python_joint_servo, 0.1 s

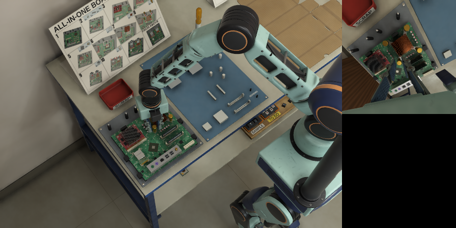R joints -25 48 16 99 -21 36 -108, 439 310 72, 0 0 -100, -32 -95 0, 23. Torso joints 431. Base. Camera -184 678 1521, 38 -27 -88, -61 -80 -2
arm.servo_j([-0.436, 0.842, 0.285, 1.725, -0.370, 0.623, -1.886])
arm.gripper.move(0.023)
torso.move(0.431)
base.move(0.000, 0.000, 0.000)

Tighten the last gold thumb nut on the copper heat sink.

arm.servo_j([-0.349, 0.865, 0.403, 1.725, -0.511, 0.653, -2.251])
arm.gripper.move(0.022)
